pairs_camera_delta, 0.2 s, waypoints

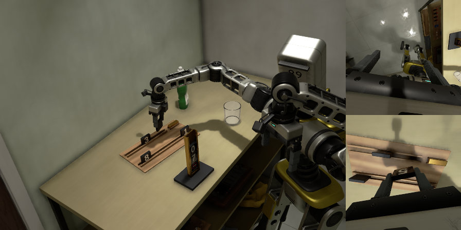R -69 32 1802, 0 80 60, 42 -55 73, 54. L 287 105 999, 9 82 57, -39 -49 78, 110. Base. Camera 1158, -9 -82 -57

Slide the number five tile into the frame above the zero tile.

R: position x=+5 y=-6 z=-22 rotation rx=-1.2 ry=-7.7 rz=-5.4 grip=-10
